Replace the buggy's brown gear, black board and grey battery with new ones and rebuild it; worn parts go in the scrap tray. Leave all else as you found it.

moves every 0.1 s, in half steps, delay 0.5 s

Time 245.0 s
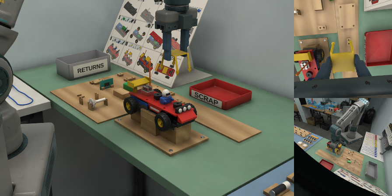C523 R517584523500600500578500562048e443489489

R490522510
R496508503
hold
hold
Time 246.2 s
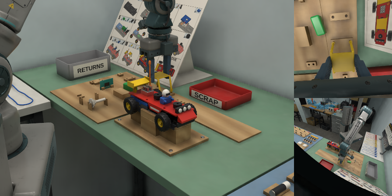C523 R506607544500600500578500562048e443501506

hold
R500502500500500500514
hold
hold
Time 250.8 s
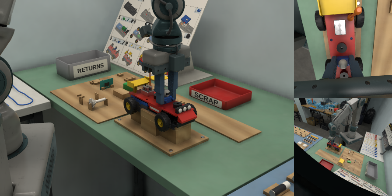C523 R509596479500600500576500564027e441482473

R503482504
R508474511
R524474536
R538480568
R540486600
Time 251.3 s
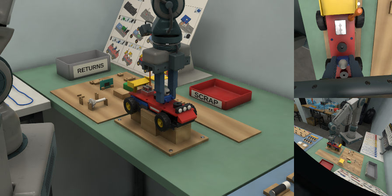C523 R509595479500600500577500564027e441482473

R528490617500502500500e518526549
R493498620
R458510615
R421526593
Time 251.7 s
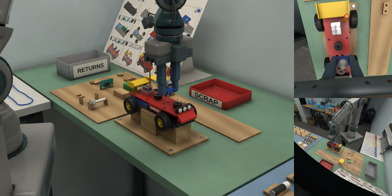C523 R512591483500600500578500563028e440482474

R404544568
R406562539
R421574522
R451568510
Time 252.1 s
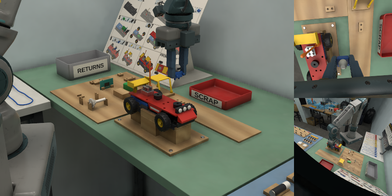C523 R517589506499600500578501562027e443487484

R478552502
R494528499
hold
R500500500
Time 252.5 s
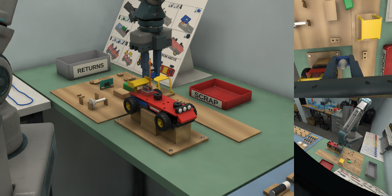C523 R498597521500600500578500562027e435487489

hold
hold
R500508500
R500518500
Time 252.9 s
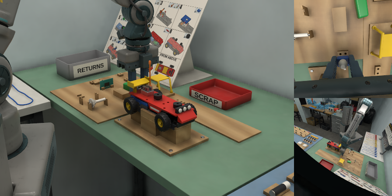C523 R491609523500600500578500562027e436489493

R500522502
R500520500
R500514500
R500508500
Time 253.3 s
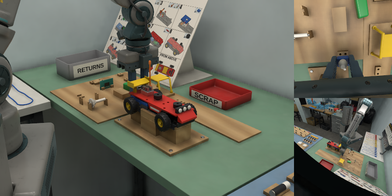C523 R491609523500600500578500562027e436489493

R500504502
R500506502
hold
hold
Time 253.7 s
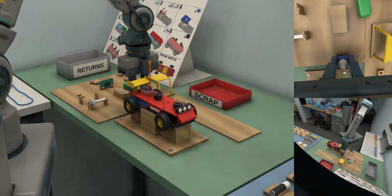C523 R492613523500600500578500562027e437491495

R500500500
hold
R500500500500502498513
hold
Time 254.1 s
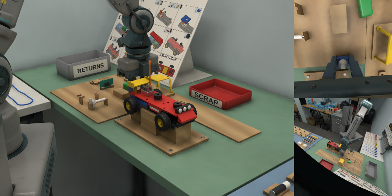C523 R491615523500600500578500562027e438491496

R500500500500500500500
hold
R500496500
R500480500
R504458499
R522430496
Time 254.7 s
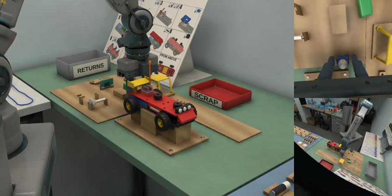C523 R491615523500600500579500562040e438491496

R547412489
R574412475
R592424459500500500514
R596440440
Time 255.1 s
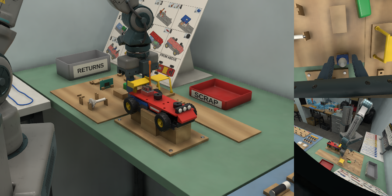C523 R492613523500600500579500562040e437491495

R592452422500498500500
R576464403
R559476388
R532488377
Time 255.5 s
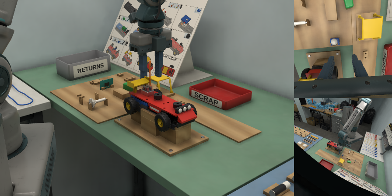C523 R501596520500600500579500562040e436487489

R507500374
R486514378
R474526393
R475532427
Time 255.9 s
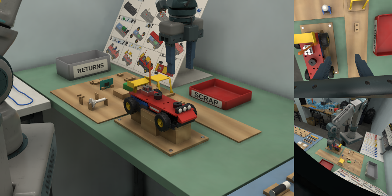C523 R521585501500600500578500563054e444487483

R482532461
R491522485
hold
hold
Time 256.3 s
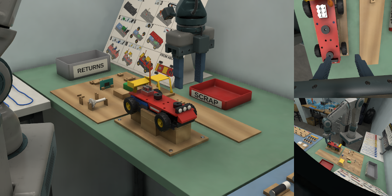C523 R522586475500600501578499563054e446484474

hold
R500510500500498500500
R500520500
R500524500
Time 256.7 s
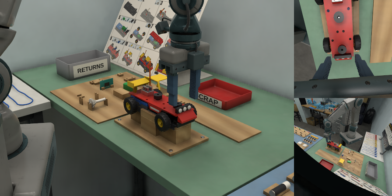C523 R519591467500600500578500563054e446483471

R500522500
R500514500
R500506500500500500460
R500502500500500500460
R500500500500500500460
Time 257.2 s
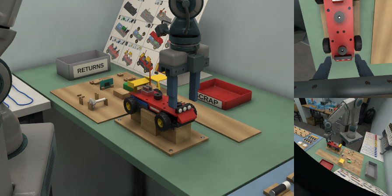C523 R519593467500600500577500563054e447484471

R500500500500500500490
R502500500500500500490
R502500498500500500490
R504500497
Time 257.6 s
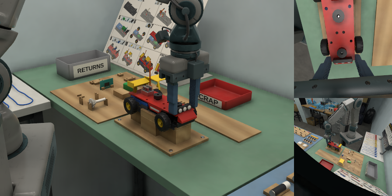C523 R519597467500600500577500563049e449485472

R504498497
R504496497
R504494497
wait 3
R502496500
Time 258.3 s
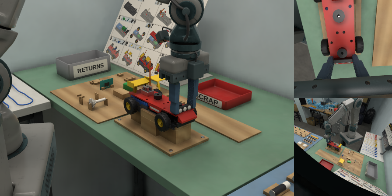C523 R519597467500600500577500563043e449485472

R500492500
R500476502
R500462510
R501450536
R504450569
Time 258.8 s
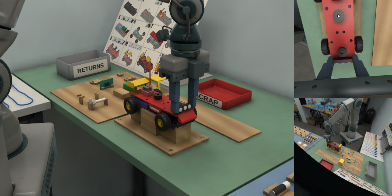C523 R519596467500600500577500563043e449485472

R501464598
R497484617
R491502626e498512539
R485510627500502500500
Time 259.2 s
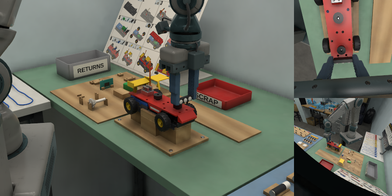C523 R519590469500600500578500563043e446483471

R478516625
R474520624
R467524621
R463526620
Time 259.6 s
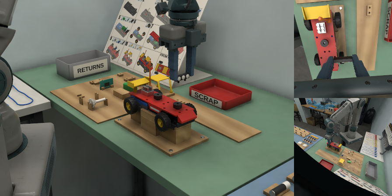C523 R519584490500600500578500563043e443483476

R458528617
R454530615
R449532610
R444536609
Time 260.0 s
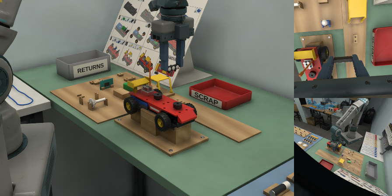C523 R514587517500600500578500562043e442487486

R440538606500502500500
R437540602
R437542592
R440544579
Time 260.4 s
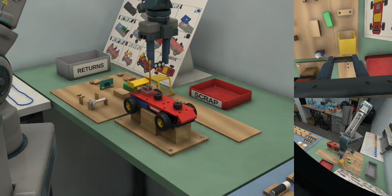C523 R504594542500600500578500562043e439493498

R456538556502500500500
R472532532
R488518513
R496506503
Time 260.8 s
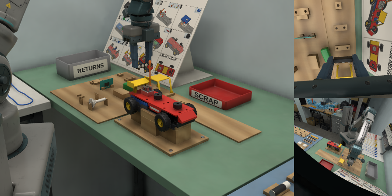C523 R491602564500600499579501562043e435501510

hold
hold
R500514498
R500528498
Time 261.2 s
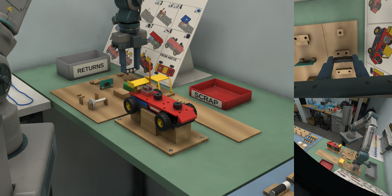C523 R483610575500600500579500562043e431508518

R500524498
R500510500
R500512500
R500514500
hold
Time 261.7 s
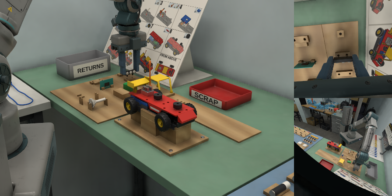C523 R483612574500600500579500562043e431508518

hold
R500508500
R500500500
hold
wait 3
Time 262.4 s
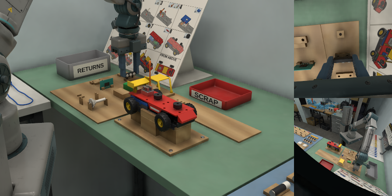C523 R483613574500600500579500562043e432509519

R500502500
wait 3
R500504500
hold
R500502498
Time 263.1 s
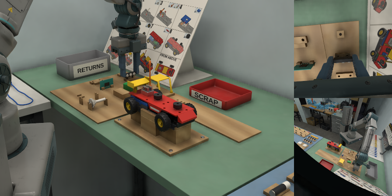C523 R483613574500600500579500562043e431509519

hold
R498504500
R498504502
R501502504
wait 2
R502502500
R502504500
hold
